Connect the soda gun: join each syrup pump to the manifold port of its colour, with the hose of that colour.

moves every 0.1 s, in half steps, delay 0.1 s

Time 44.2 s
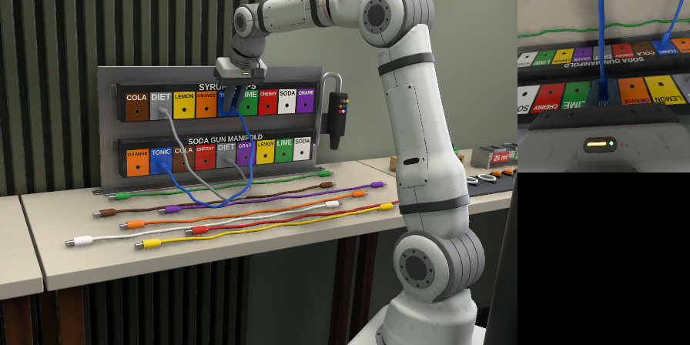C517 R485556575479589539412500453014e555499480

hold
R485498531
hold
R491498520
R495498510
R500498503
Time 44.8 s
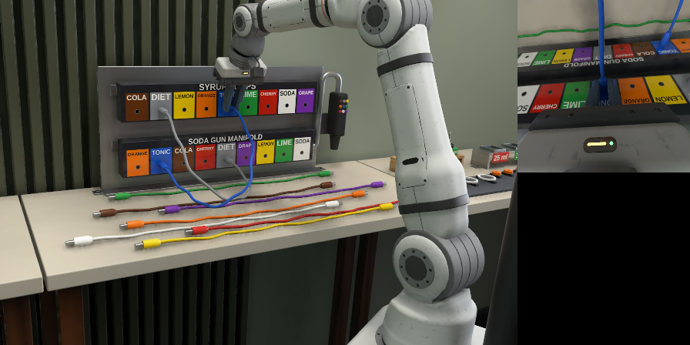C517 R485556575479589539412500453014e555499480

R502498496
R503498494
hold
hold
R501498499
hold
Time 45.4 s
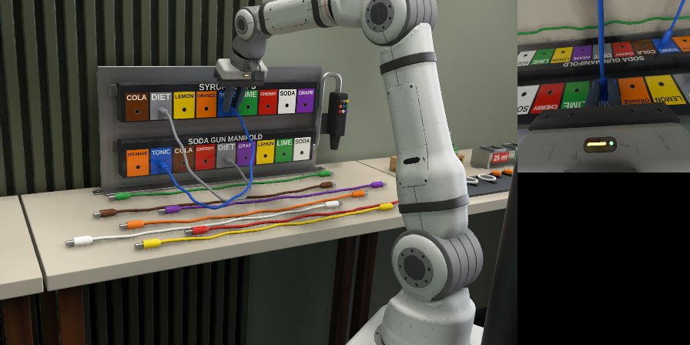C517 R485557575477588542412500453014e556498478

hold
hold
R500498500
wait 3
R500500500500500500510
hold
hold
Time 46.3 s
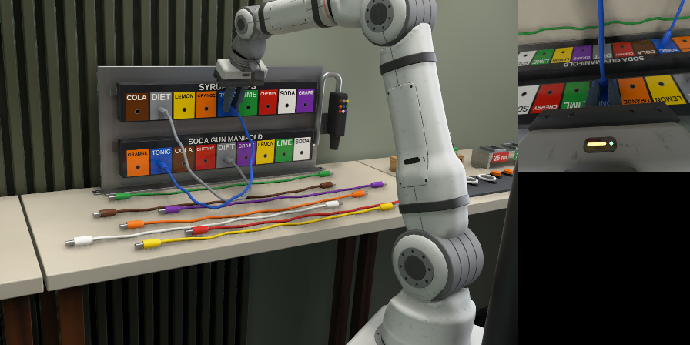C517 R485557575477588542412500453014e556498478

hold
R503492494
R509468480
R511448459500496500500
R495458428500480500500
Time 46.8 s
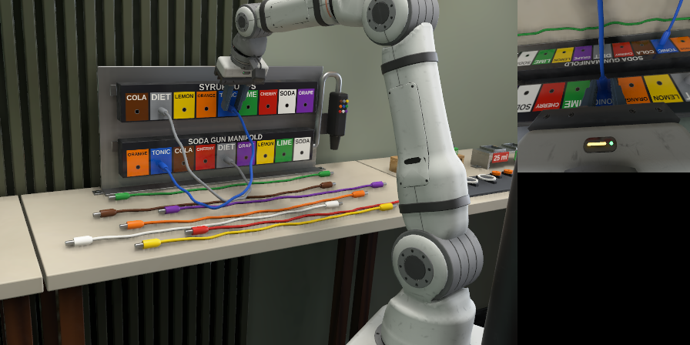C517 R486554574477588542412500453024e557498477

R475484400500466500500
R461506386500458500500
R455518383500452500500
R452524383500450500500
R450524383500450503500
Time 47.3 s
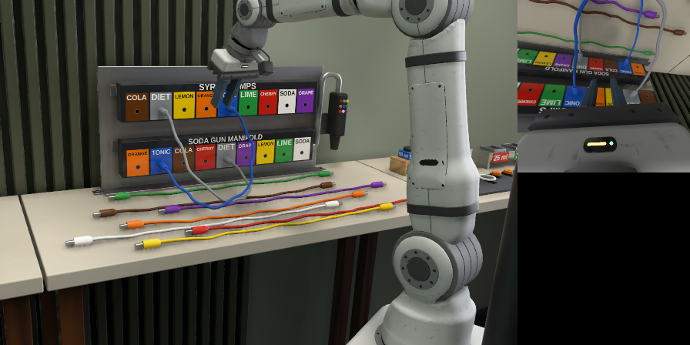C517 R479550547466588534430500428024e566494463

R445530390499450501500
R441536399499448501500
R433546415499446501500
R428552430499446501500
R421560448499446501500
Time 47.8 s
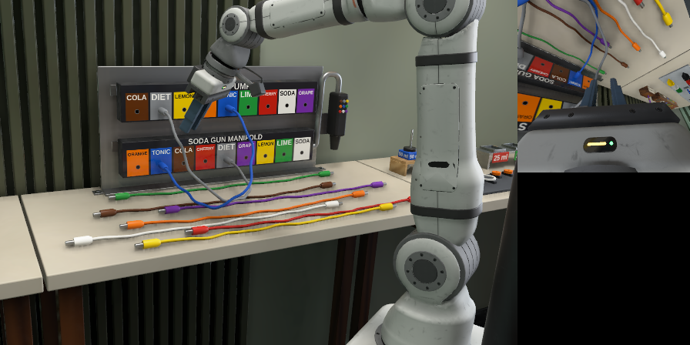C517 R464559519453587515471500404024e567493459

R418566462499448501500
R413572481499448501500
R410578495499448501500
R408582507500450503500
R415578515500454503500
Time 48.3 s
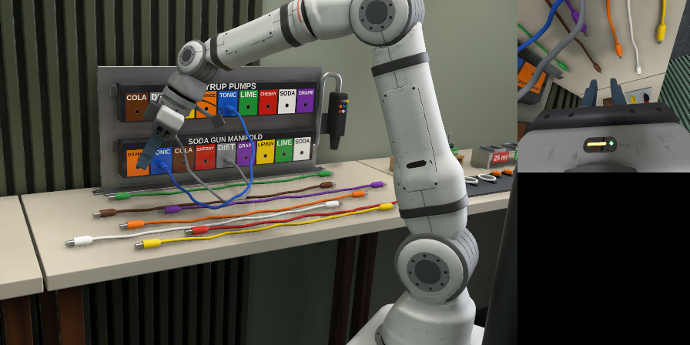C517 R439580510452587488524500403024e541502474

R430564516499462501500
R450546514499474501500
R474524508500486503500
hold
hold
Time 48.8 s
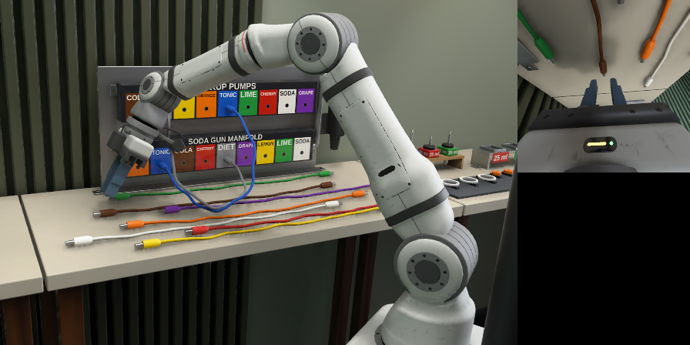C517 R426592513456587476548500412024e527511482

hold
hold
hold
hold
R500524497
R502550496500498500500
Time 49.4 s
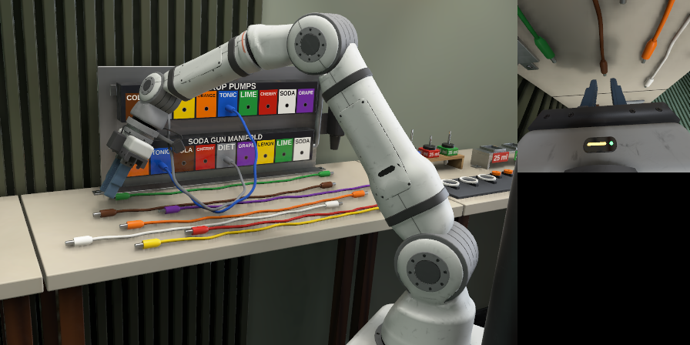C517 R426593513455586476548500412024e527511482

R500554497
R500542500
R500522500
R500508500
R500500500500500500476
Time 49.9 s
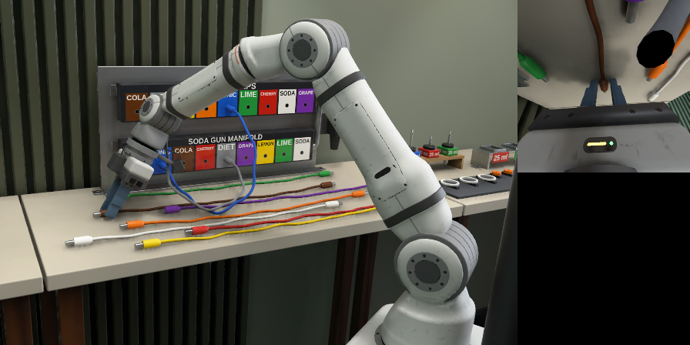C517 R426603513456586476549500413024e524514484

hold
hold
R501500499
hold
hold
hold
